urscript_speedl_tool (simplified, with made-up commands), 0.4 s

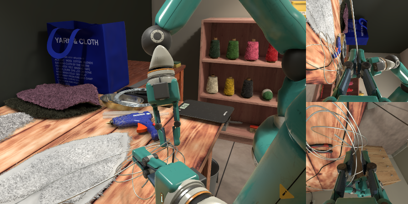R 32 298 510, 11 89 -44, 98 -17 -9, 19. L -28 271 402, -53 0 85, 0 -100 0, 0. Camera 446, -1 37 93, 100 2 0

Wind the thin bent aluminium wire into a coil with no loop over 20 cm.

right: speedl(in_tool([0.000, 0.000, 0.000, 0.00, 0.00, 0.00]), a=5)
right: rq_move(255)
left: speedl(in_tool([0.000, 0.000, 0.000, 0.00, 0.00, 0.00]), a=5)
left: rq_move(254)
